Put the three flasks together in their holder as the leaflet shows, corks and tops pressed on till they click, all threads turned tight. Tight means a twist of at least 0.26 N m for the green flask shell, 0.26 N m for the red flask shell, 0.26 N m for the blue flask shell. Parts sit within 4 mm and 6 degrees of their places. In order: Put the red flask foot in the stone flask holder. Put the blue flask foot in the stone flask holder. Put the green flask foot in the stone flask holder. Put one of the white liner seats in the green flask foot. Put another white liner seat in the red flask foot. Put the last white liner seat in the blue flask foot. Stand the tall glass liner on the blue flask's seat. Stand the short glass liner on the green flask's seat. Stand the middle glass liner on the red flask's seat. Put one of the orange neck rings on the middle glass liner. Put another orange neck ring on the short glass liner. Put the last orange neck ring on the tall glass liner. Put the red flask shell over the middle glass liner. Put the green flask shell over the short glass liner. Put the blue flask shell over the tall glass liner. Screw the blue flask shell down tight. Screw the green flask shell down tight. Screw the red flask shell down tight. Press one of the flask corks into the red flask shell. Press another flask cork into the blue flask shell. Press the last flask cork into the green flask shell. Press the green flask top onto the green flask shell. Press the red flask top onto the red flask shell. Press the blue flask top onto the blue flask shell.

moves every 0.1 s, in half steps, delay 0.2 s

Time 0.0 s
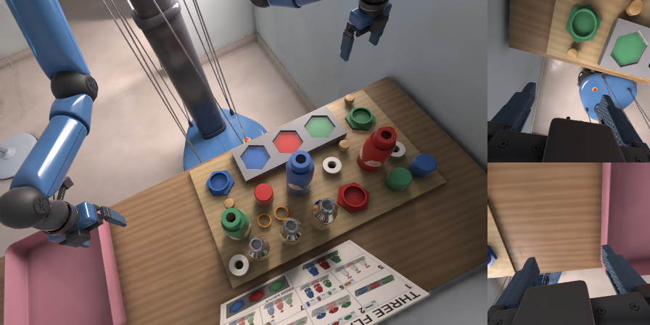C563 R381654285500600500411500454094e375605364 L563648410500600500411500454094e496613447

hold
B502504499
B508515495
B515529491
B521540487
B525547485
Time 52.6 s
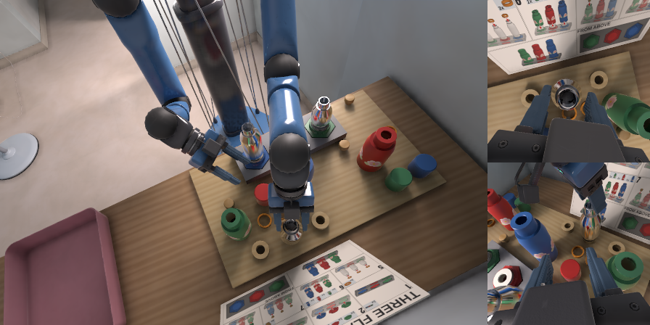C563 R473650318574557464456500410051e412670396 L501662284499592461400500503051e504633383

L500508500
hold
hold
hold
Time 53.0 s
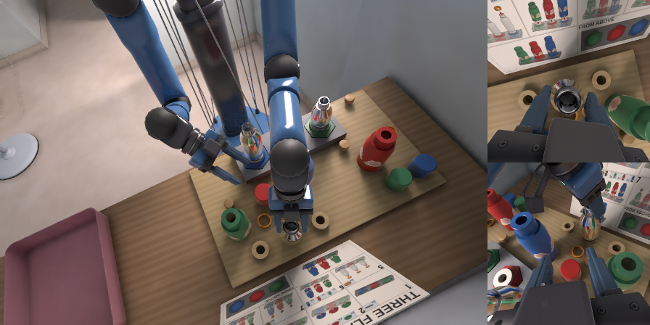C563 R473650318574557464456500410051e412670396 L501666284499592461400500503051e504635384

L500498500500500500478
hold
hold
hold
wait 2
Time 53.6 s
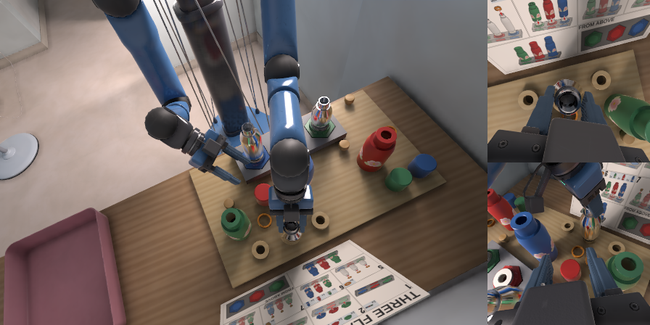C563 R473650318574557464456500410051e412670396 L501666284499592461400500503034e504634384

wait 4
R499496502 L499496502
R499486502e500488500 L499488502e500488500
R500472500e500472500 L500472500e500474500
R500460500e501462498 L500458500e500462500
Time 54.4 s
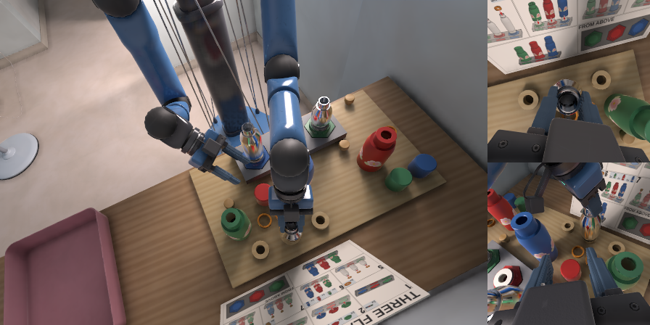C563 R473650318574557464456500410051e412670396 L501666284499592461400500503033e504635384

R500452503e502458494 L500450503e501458498
R500448503e502458494 L500446503e501456498
R500456500e500458497 L500452500e501458498
R500460500e500460500 L500460500e500460500
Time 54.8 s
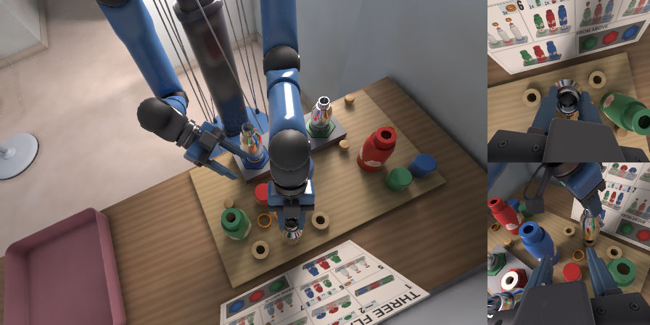C563 R473640318574557464456500410051e413662395 L501656284499592461400500503033e504627384

R500462500e500460500 L500462500e500462500
R500460500e500460500 L499460502e500462500
R499460502e500460500 L499458502e500460500
R499460502e499460502 L499460502e500460500
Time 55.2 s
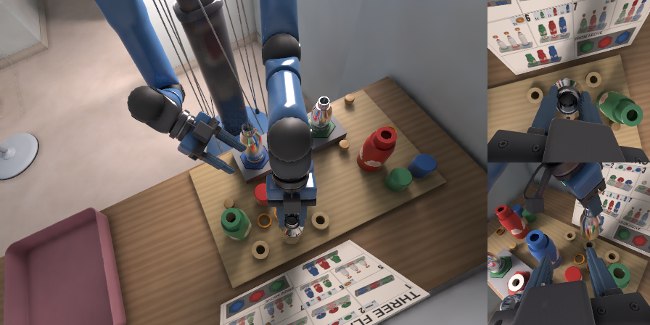C563 R473631318574557464456500410051e413653395 L501647284499592461400500503033e504618383

R500460503e499460502 L500460500e502460501
R502460501e500460500 L502458501e500460500
R500462500e500460500 L502458501e502460501
R500464500e499460502 L500462500e502462501
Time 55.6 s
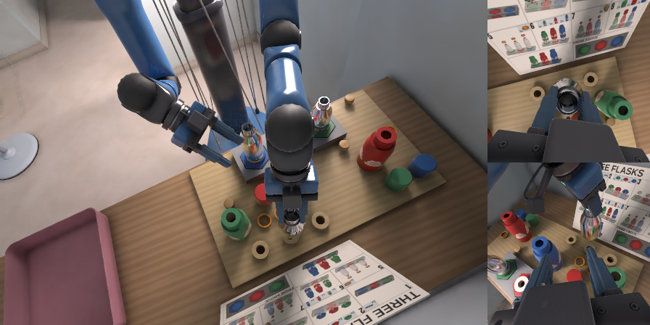C563 R473622318574557464456500410051e413645395 L501639284499592461400500503033e504609383

R499470502e497462507 L499472502e500464503
R499482502e497474507 L499484502e500478503
hold
R500500500
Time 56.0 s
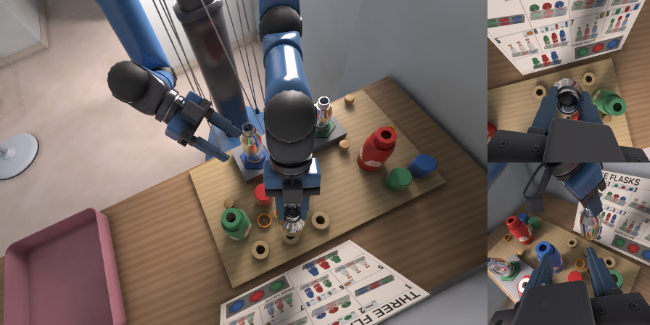C563 R473615318574557464456500410051e413636395 L501632284499592461400500503033e504601384

hold
hold
hold
R504514498502500501511 L502478507497500500500
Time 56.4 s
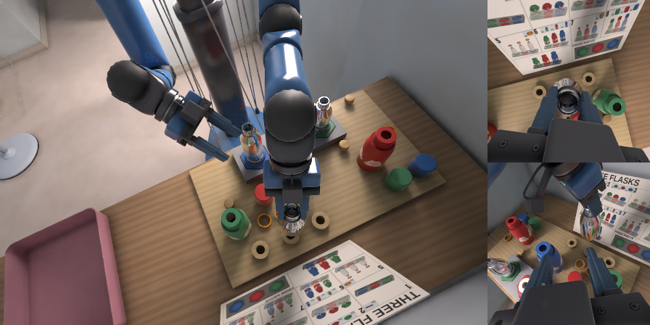C563 R473615318574557464456500410051e412635396 L501632284499592461400500503033e504600384

R509536495502500504500 L507460516494500501500
R519564489504500508500 L516448534489500501500
R524586483505502509500 L525444551484500500500
R529602477507504513500 L532444572482500501500
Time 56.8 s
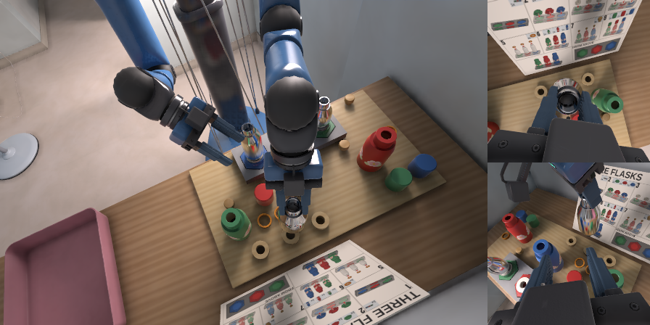C563 R475621317572559465456500410051e412635397 L502626286499591458400500503033e504601385

R534612474509506520500 L534446589479500501500
R538612469514510527500 L534452602479498501500
R542608464518512532500 L532460610479498501500
R543608466518514532500 L525472618482500501500
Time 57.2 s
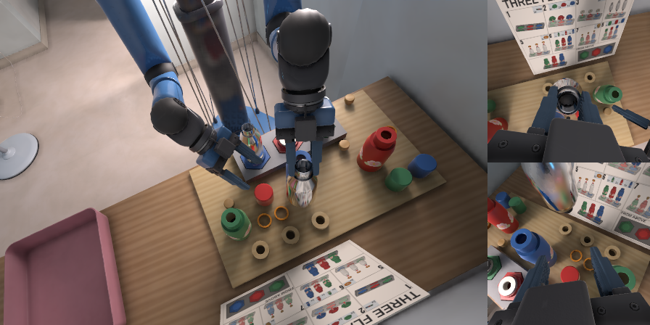C563 R482645311563570467453501411062e414635398 L509614303498583445400500503033e507613396

R541610471516514528500 L520486622487500500500
R536612478514512524500 L509506623493500499500
R532612482512510517500 L499526622500498500500
R524604486508508512500 L487552615510498500500
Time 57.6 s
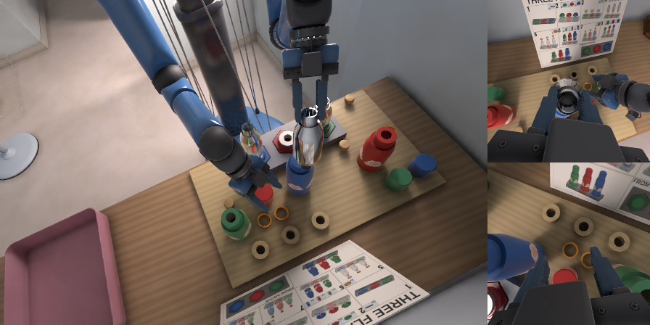C563 R491669304543586472445500416062e423632388 L514609329498576435400500503033e510626414

R518592491507506511500 L480574602518498499500
R509568495505504507500 L475594585526500500500
R503542497502504504500 L474608567530500501500
R500518500 L478610546528498500500
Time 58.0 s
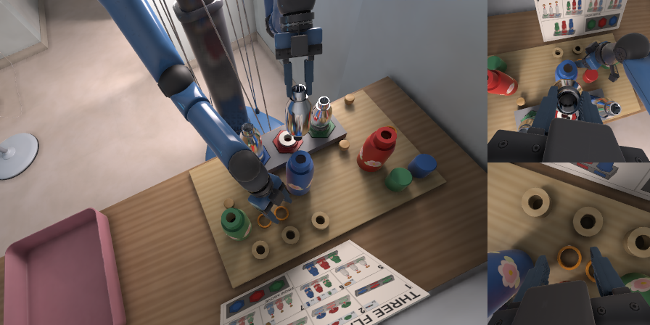C563 R496691302533592477441500419062e431627381 L511622353499581442400500501033e507635436

R500504500 L482598532524500499500
L488574518516500500500
L497546507508500499500
L499520502
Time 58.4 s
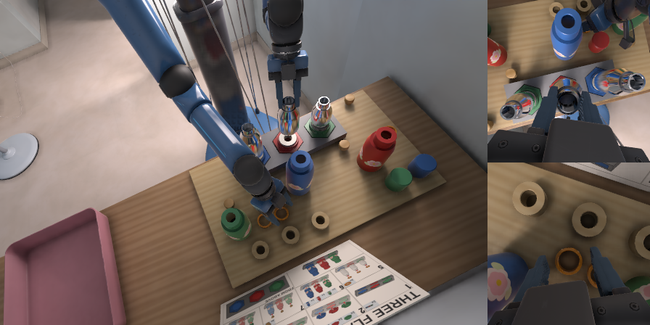C563 R496695301531592476440500420062e432626379 L507643361499590457400500501033e506637451

L499504502
hold
hold
R500502503500488500500 L500508500
R501504506500478500500 L500520500
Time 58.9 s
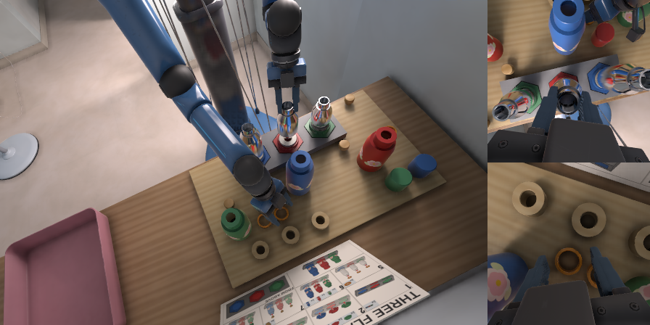C563 R496695301531592476440500420062e432626379 L506649362500592461400500501033e506637453

R501508506500482500500 L500526500
R500512503500490500500 L500526500
R499516502500494500500 L500524500
R500518500 L500520500
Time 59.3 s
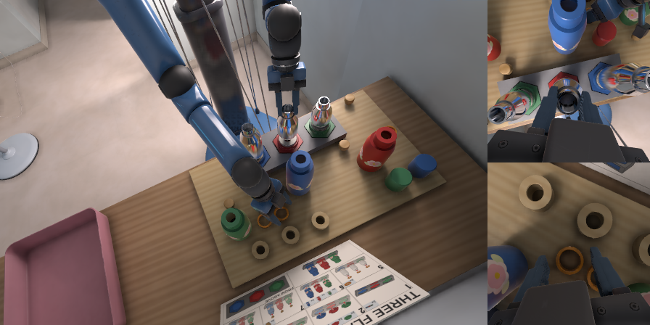C563 R497696302534592480449500414062e432625378 L506653362500592461400500501033e506637455

R500514500 L499512502
R500508500 L499506502
R500504500
hold
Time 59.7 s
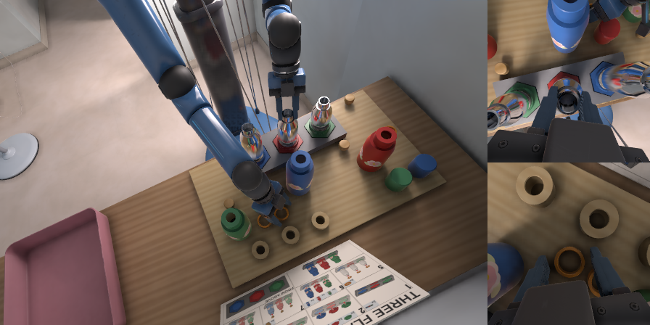C563 R497700302534592481451500413062e433625377 L506657362500592461400500501033e506637458

hold
R500500500500500500478 L500500500502500501518
hold
hold
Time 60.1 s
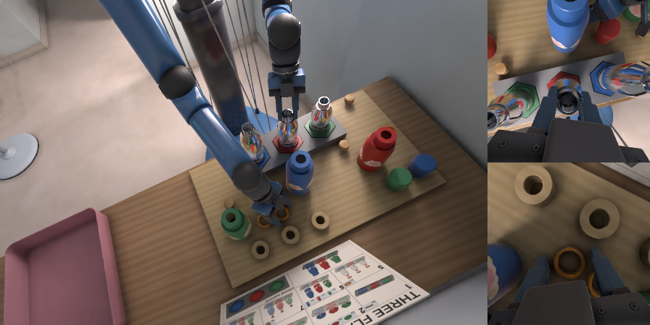C563 R497701302534592481451500413062e433624377 L506658362500592461400500501033e506637458

hold
hold
hold
R499496502 L500496500
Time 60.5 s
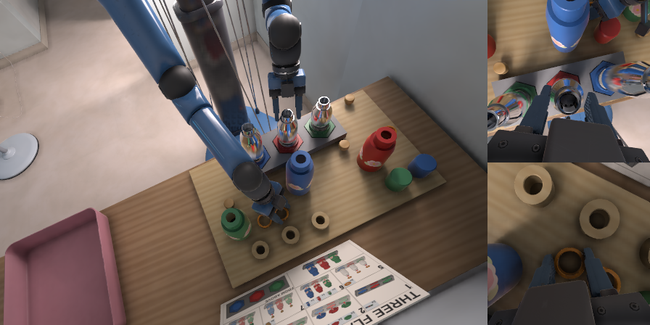C563 R497701302534592481451500413044e433624377 L506658362499592461400500501051e506637458

R499480502 L500480500
R499460502 L503464500500498500500
R495432506500502500500 L512456502500494500500
R492410514 L526458500500490500511
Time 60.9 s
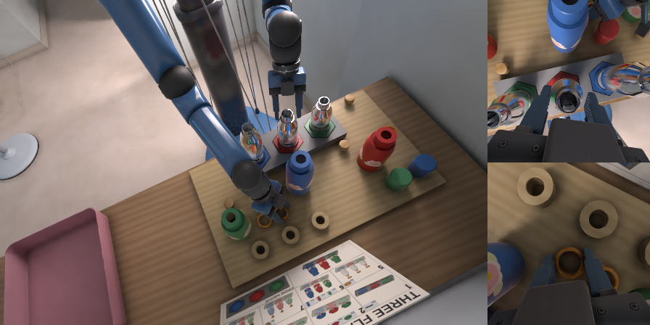C563 R496698302534592481451500413044e432625377 L506655362499592461400500501051e506637457

R488394524 L559474497500484500500
R485386534500502500500 L592496497500482500500
R487388548500504500500 L611520497500482500500
R489394561 L615544498500484500500
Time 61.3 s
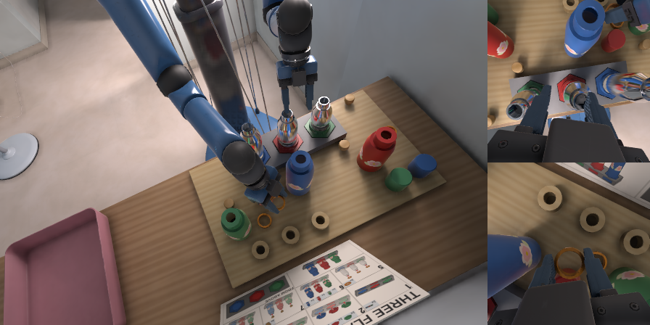C563 R494677306534592480450500413044e429628382 L516648362503592461400499492051e506637452

R498406576503502500500 L614560499501486498500
R505418589503504500500 L610568501500486497500
R515436602502504501500 L606572503498488499500
R524454610502504501500 L605574507498490499500
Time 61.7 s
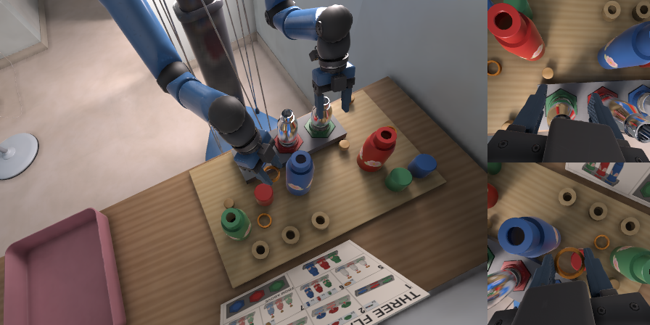C563 R493655321534592479448500415044e426631389 L540658361507592462402499480062e508637451

R536474614500504500500 L605576510500490497500
R543490615500504500500 L605576510501490498500
R544502605 L603576509500492500500
R541510590503502500500 L602574510500492497500
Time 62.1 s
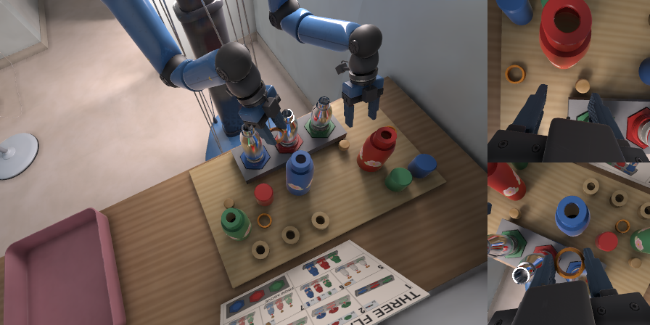C563 R497647341533592478445500416044e426634399 L560672362510592462404499473062e511637449

R531512564503502500500 L595568513500492497500
R520510539501502498500 L584560511501494498500
R511506519 L562544509501494498500
L539528506
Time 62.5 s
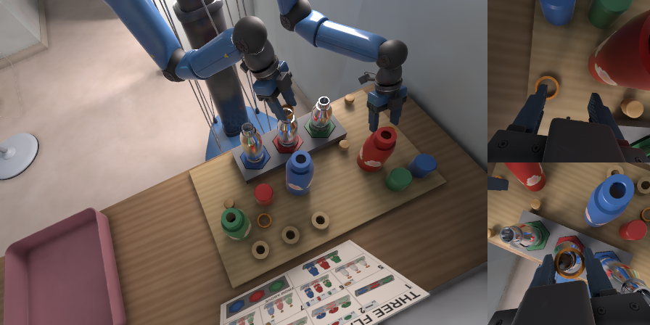C563 R506648361532592478443500418044e426635405 L585690365512592463406499467062e519635444

L516514503498498499500
hold
L499500502
hold
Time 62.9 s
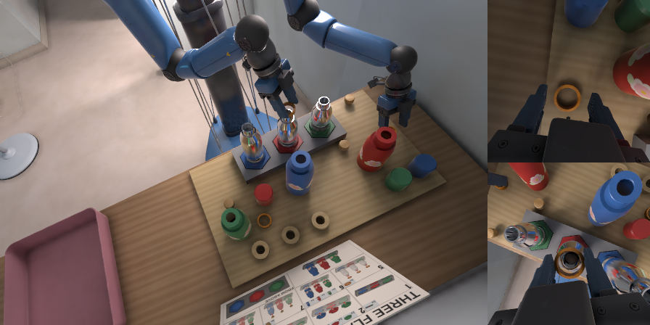C563 R507649363533592478443501418044e425635406 L592695366513592463406500465062e525634441

R500500500 L500502500
R500510500 L500508500
R499520502 L498514499500498500500
R499526502 L498518499
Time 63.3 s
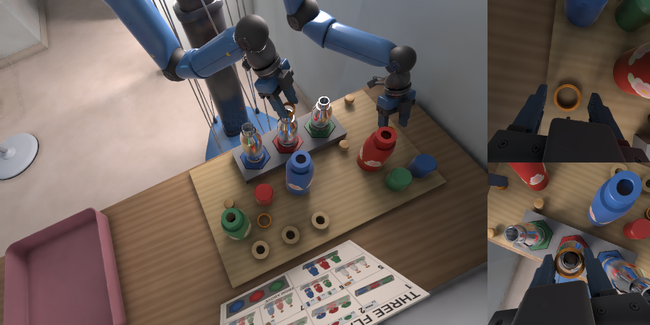C563 R507649363533592478443501418044e425635406 L592695366514592463406500465062e524634441

R498528499 L500518500
R500526500 L500516500
R500520500 L500512500
R500514500
